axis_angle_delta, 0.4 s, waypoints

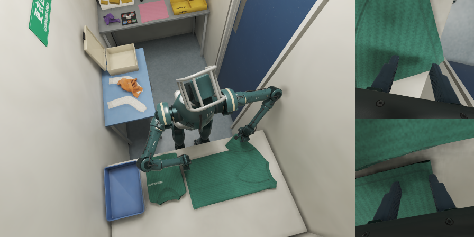R 319 -139 48, 0 0 -100, -100 1 0, 44. L 209 366 53, -1 0 -100, -100 0 1, 50. Base. Camera 532 -202 1505, -39 6 -92, 22 97 -3

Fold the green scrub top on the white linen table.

right position: 0.1 0.0 -3.3; rotation: 0.42 -0.91 0.02 0.1
left position: -0.2 0.2 -3.6; rotation: -0.10 0.89 -0.44 0.1
base: 0.0 0.0 0.0
